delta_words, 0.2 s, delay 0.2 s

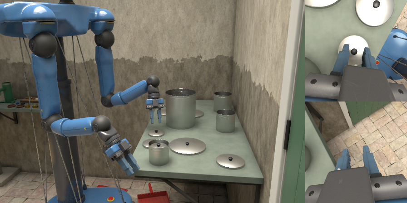R -93 548 920, 57 74 -36, -53 0 -85, 30. L 4 506 1350, 5 91 -40, -99 0 -12, 30. Base. Camera 584, -1 28 96, 100 3 0

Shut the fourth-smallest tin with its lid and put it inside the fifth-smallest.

R right 0 L down 21 away 1 tipaway 0 B500500500
